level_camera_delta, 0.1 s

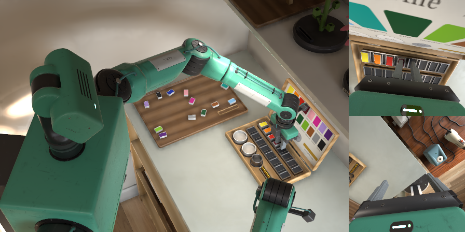R 217 1272 621, 0 100 0, -12 0 -99, 110. L 343 1470 1077, 1 100 -1, 43 -1 -90, 22. Camera 1509, -3 77 64, 100 4 0

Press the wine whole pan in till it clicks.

R498499499 L498523500500500500499
